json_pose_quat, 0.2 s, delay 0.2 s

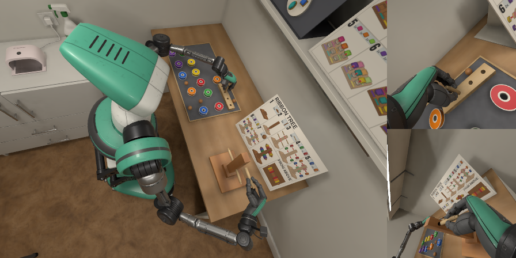R 453 -391 1033, 7 100 -1, 98 -7 -20, 3, tips 15 37 124, 23 54 125, 6 56 125, -10 43 56, -22 42 51. L 629 179 870, -1 0 -100, -99 17 1, 5, tips 15 -35 124, 24 -57 125, 6 -53 125, -10 -41 66, -21 -39 60. Base. Camera 92 -413 1783, 24 37 -90, 94 -30 13
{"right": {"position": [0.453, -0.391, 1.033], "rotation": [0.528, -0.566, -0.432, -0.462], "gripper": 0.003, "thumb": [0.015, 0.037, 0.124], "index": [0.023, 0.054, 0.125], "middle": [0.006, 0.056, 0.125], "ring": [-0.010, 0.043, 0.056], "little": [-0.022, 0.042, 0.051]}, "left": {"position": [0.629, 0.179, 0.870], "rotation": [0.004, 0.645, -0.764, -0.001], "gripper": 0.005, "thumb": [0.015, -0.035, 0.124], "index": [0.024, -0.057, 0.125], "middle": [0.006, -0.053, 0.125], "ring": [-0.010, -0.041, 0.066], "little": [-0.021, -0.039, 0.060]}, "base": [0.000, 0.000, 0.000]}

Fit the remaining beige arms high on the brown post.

{"right": {"gripper": 0.000, "thumb": [0.016, 0.048, 0.121], "index": [0.023, 0.049, 0.124], "middle": [0.006, 0.050, 0.122]}, "left": {"position": [0.629, 0.179, 0.882], "gripper": 0.000, "thumb": [0.016, -0.045, 0.121], "index": [0.023, -0.052, 0.124], "middle": [0.006, -0.049, 0.123], "ring": [-0.010, -0.041, 0.063], "little": [-0.021, -0.039, 0.057]}}
